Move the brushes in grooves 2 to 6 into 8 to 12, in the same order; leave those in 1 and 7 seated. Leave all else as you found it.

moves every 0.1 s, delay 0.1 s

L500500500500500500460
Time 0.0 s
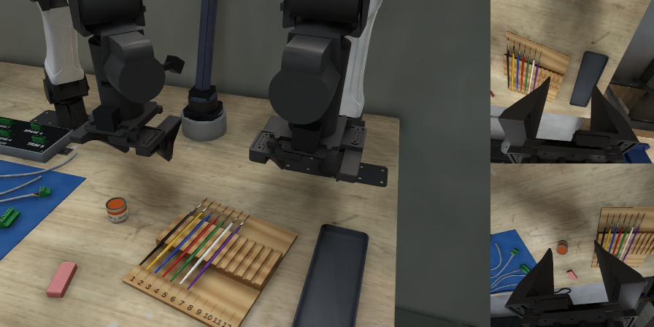C535 R459596395498600503595503471075 L523588372500600501595501470075

R498500500 L495500499499501501460
R495499501 L488499497497501501460
R490498504 L478500494494502502460
R484495505 L467501491490503504477
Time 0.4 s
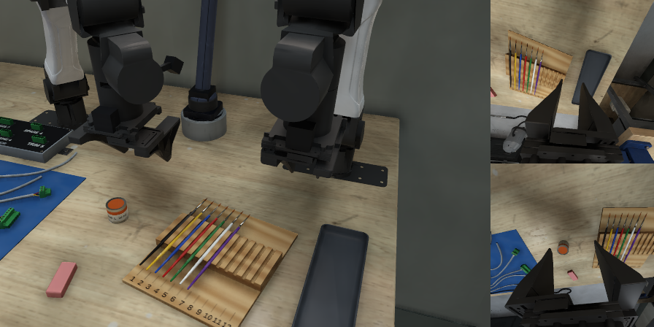C535 R458596395497600504595504471075 L520588371499600499595501469023

R478493506 L457505488488504505500
R474493507 L451508486486505505500
R472494508 L447512487485505505500
R470495508 L446515487485505505500
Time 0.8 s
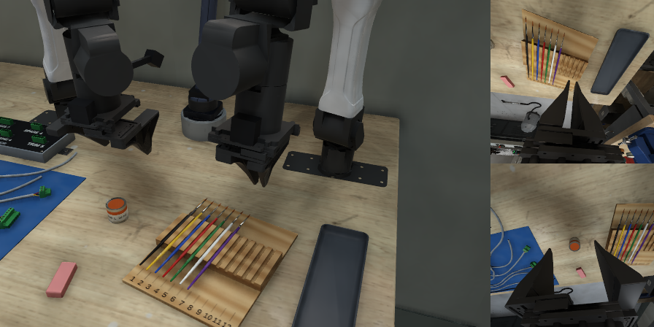C535 R449594398497600504595504470075 L503590366491598482593502462010

R470495508 L447519489486505505500
R472494509 L449523490487504505500
R474494509 L455526492488504504500
R476495508 L462529492490504504500
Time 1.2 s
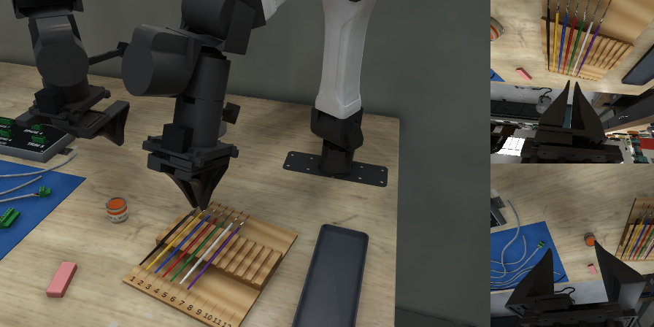C535 R437593401498600504595504470075 L482598362482592464590501456010

R481496506 L472529493492503503500
R487497504 L482527494494502502500
R492498502 L489521497
L495516499
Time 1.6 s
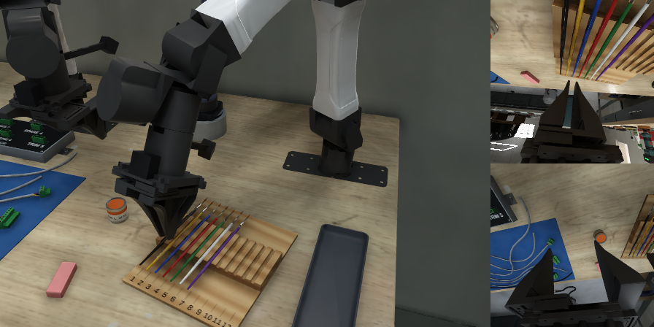C535 R431591403498600504595503470075 L471608359476587456588500453010

L498512500
L500509501
L500507501
hold
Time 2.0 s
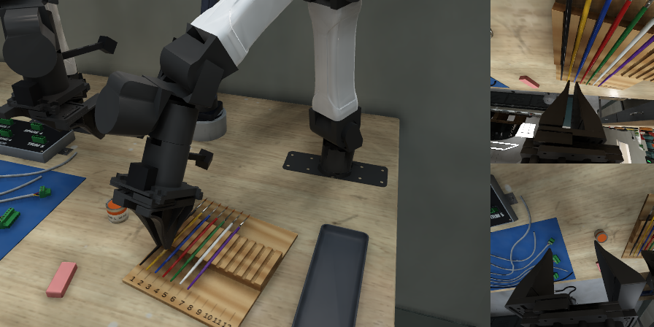C535 R431591403498600504595503470075 L470612359476586456588500452010

L500503501
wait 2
L500503500
L498504501499499500500
L497505501499499501500
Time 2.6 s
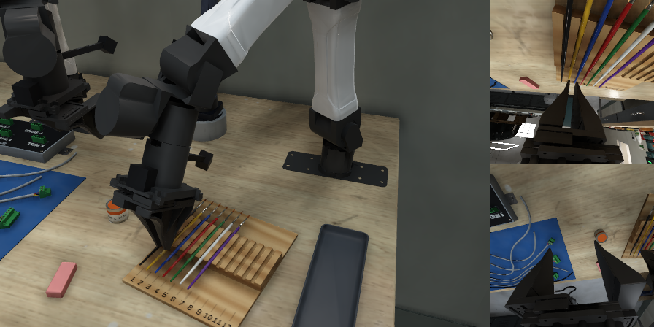C535 R431591403498600504595503470075 L470612359476586456588500452010

L497505501500499501500
L498505500
L499504500
L499503500
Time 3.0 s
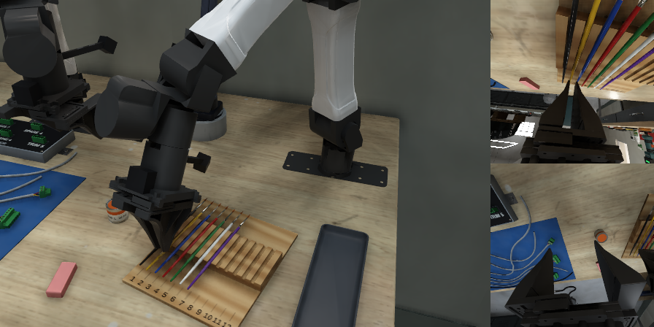C535 R431591403498600504595503470075 L469613360475586455588501453010

hold
hold
L499505501
L498508501500500500500
L499510501
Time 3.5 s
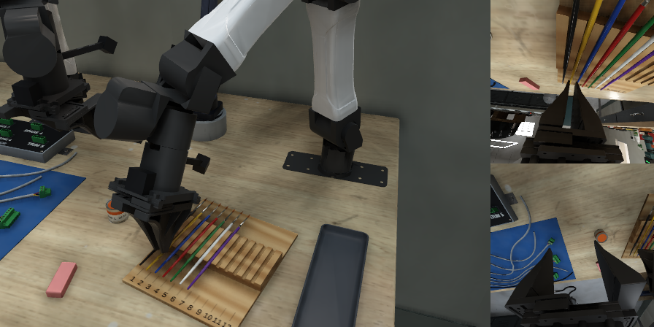C535 R431591403498600504595503470075 L469614359475586455588501453010

L499510501
L499509501
hold
L500504500
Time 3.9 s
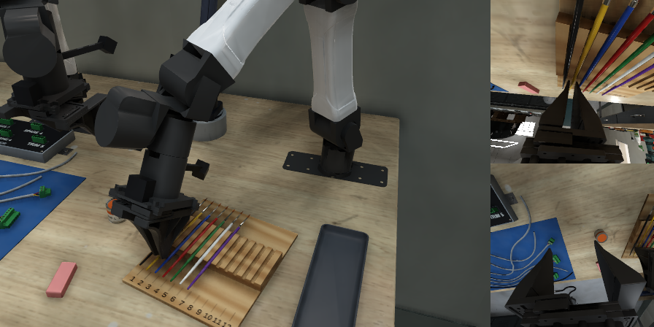C535 R431591403498600504595503470075 L468617360475586455588501453010

hold
L499503502500500500490
hold
hold
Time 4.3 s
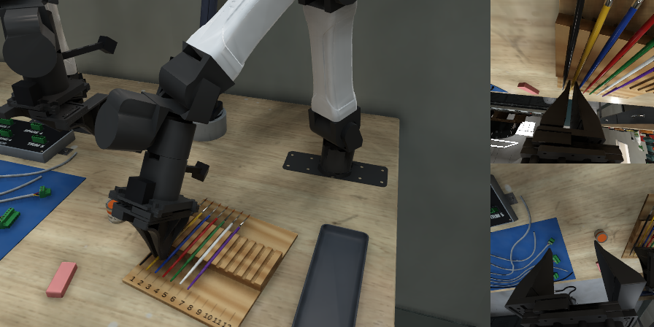C535 R431591403498600504595503470075 L468617359475586455588502453003

hold
L501503501
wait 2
L500493501
L501484499
L502478498
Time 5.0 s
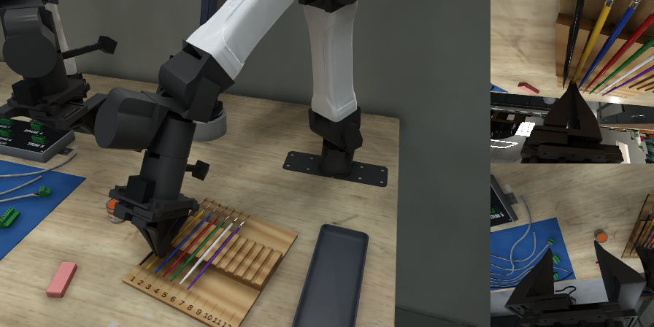C535 R431591403498600504595503470075 L469615359476586456588501453003

L505478496
L514483490
L523490485
L530494482
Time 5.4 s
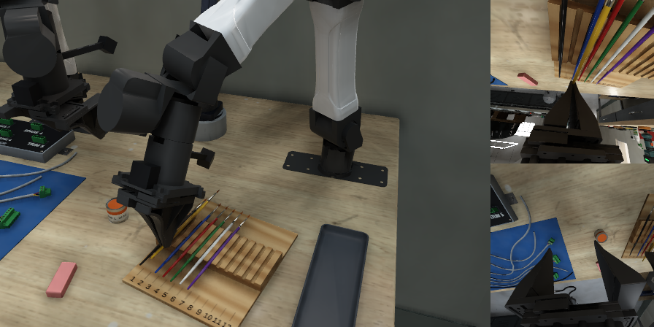C535 R431591403498600504595503470075 L473609357475586455588501453003

L533498482
L528501485500501500500
L521503489
L512506494
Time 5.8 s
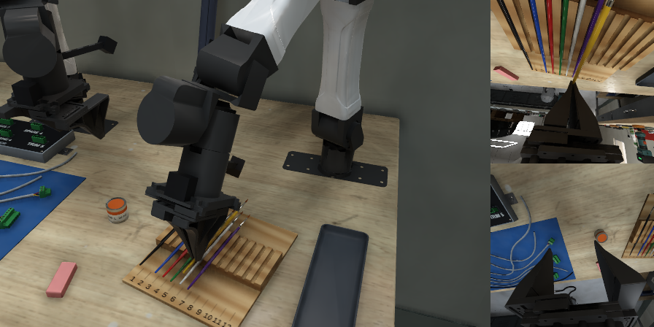C535 R431591403498600504595503470075 L484609350476586455588501453003

L507508496
L503507498
L501505499
L500504500
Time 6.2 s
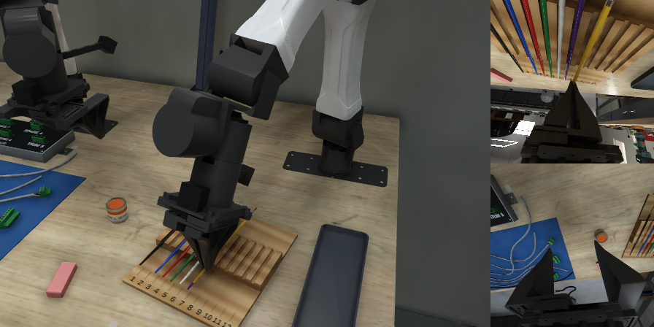C535 R431591403498600504595503470075 L487612349475586455588501453003

hold
hold
L502511501
L503518501501500500500
L503519501
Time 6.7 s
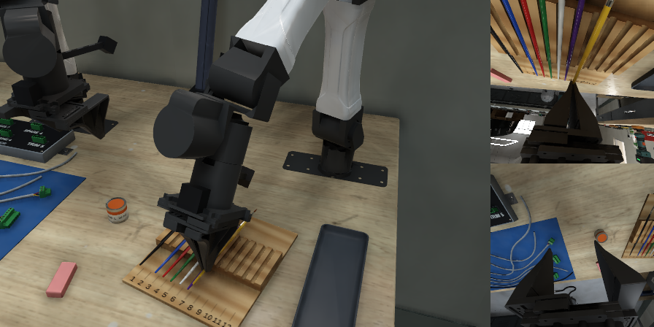C535 R431591403498600504595503470075 L487613348475585454588501453003

L501513500
L500507500
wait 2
L500500500500500500500
hold
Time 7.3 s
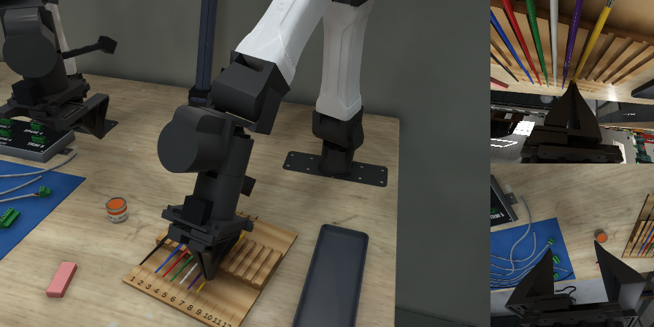C535 R431591403498600504595503470075 L487617349475586455588501453002

hold
hold
L500500500
hold
hold
L500500500
L500500500500500500510
L501500500500500500508
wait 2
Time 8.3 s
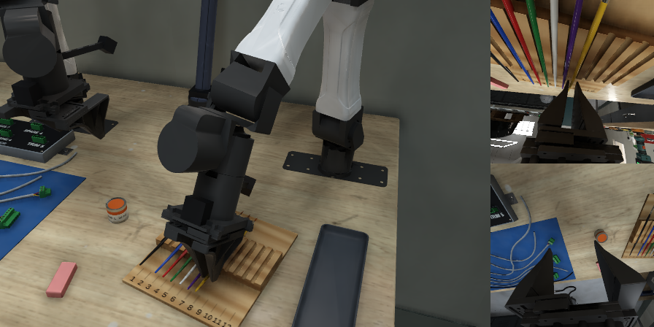C535 R431591403498600504595503470075 L487617349475586455588501453010

L500500500
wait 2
L500494499
L499488500
L496483502
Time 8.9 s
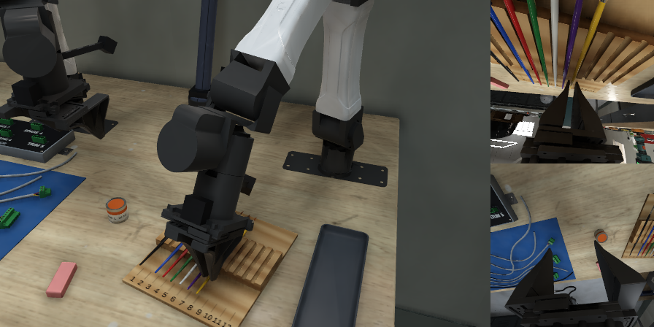C535 R431591403498600504595503470075 L487616349476586455588501453010

L494481504
L486485508
L478490512
L474494515500500501500
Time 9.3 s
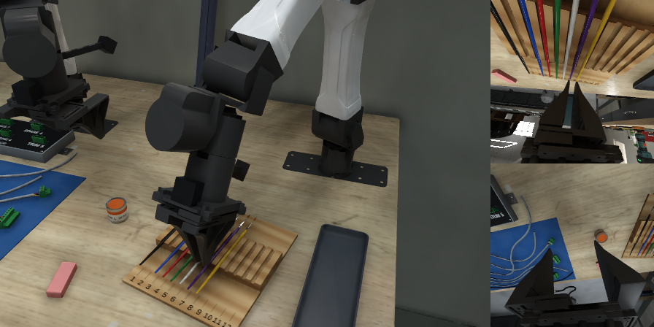C535 R431591403498600504595503470075 L484610352475586455588501453010

L474497515
L478501513
L483505510
L490509506
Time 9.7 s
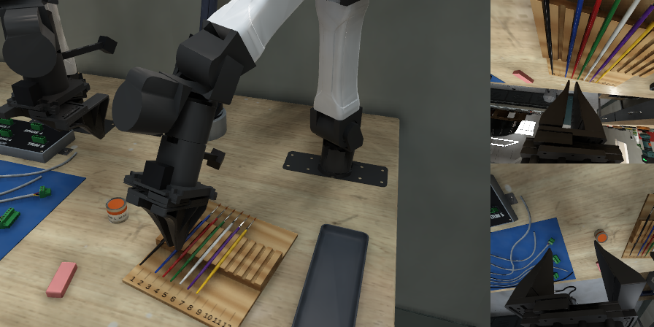C535 R431591403498600504595503470075 L474610357474586455588502453010

L495511503
L497510500
L498509501
hold
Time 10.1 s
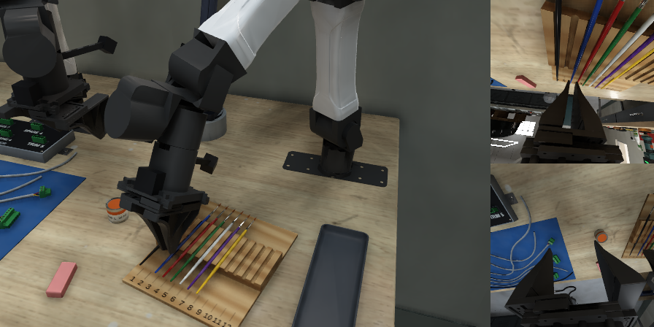C535 R431591403498600504595503470075 L472613358474586455588502453010

hold
hold
L500505501
L500508501
L501512501
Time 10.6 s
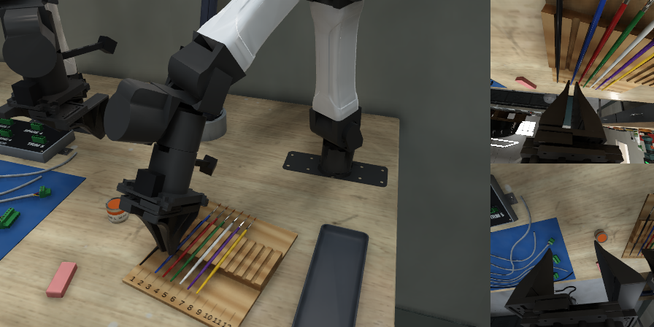C535 R431591403498600504595503470075 L472614358474586455588502453010

L501514500
L500512501
L499507501
hold
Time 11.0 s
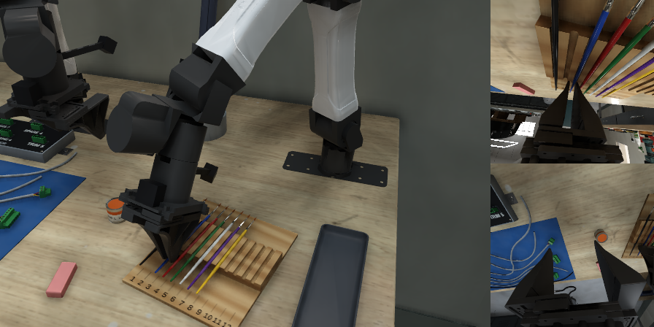C535 R431591403498600504595503470075 L472618359474586456588502453010

L500503500
L500503500500499499490
hold
L500502500500500500500
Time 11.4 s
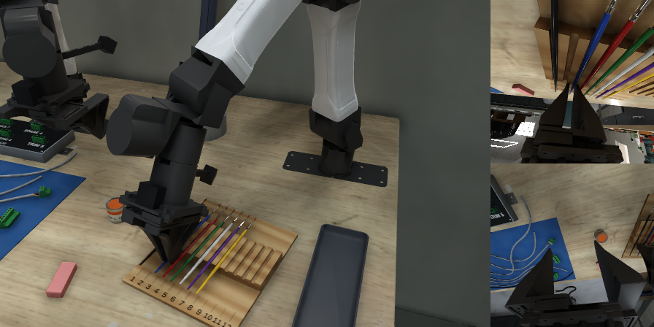C535 R431591403498600504595503470075 L472618358475586455588501453003

hold
hold
hold
L500493501
L499484500
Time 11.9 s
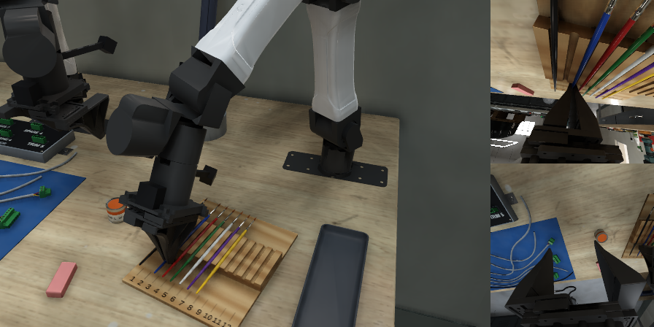C535 R431591403498600504595503470075 L472618358475586455588502453003

L501479499
L505480497
L515485491
L524490483499500500500
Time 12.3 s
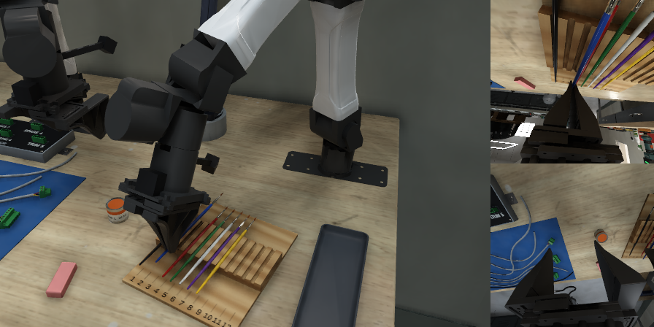C535 R431591403498600504595503470075 L475612357475586456588501453003

L530495479
L532499481
L528501486
L521503490
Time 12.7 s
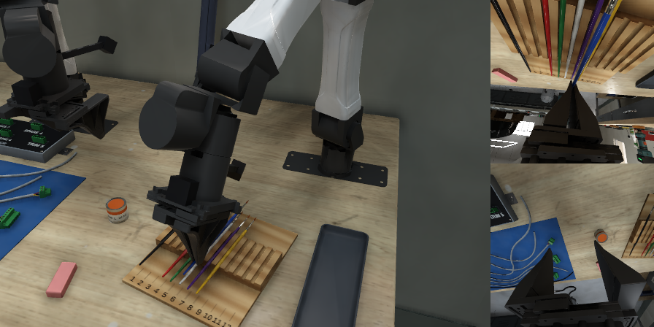C535 R431591403498600504595503470075 L485611349476586455588501453003

L513506494
L508509496
L504508498
L501506499
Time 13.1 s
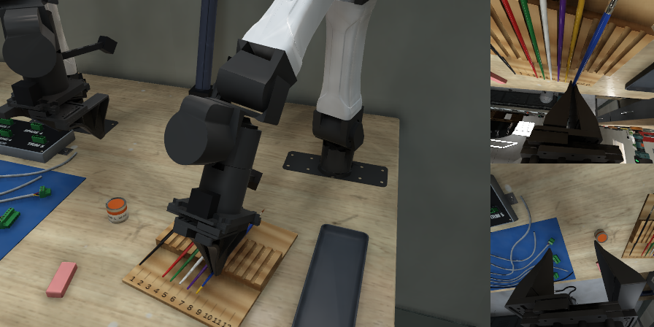C535 R431591403498600504595503470075 L490613347476586455588501453003

hold
L501503500500500500500
hold
hold
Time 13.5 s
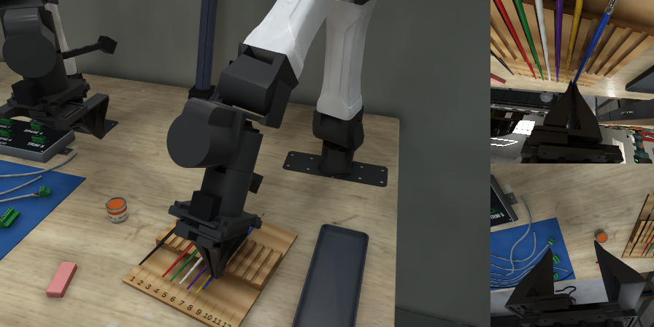C535 R431591403498600504595503470075 L490614347475585454588500453003

L500508501
L499513502
L501514502
L500511502
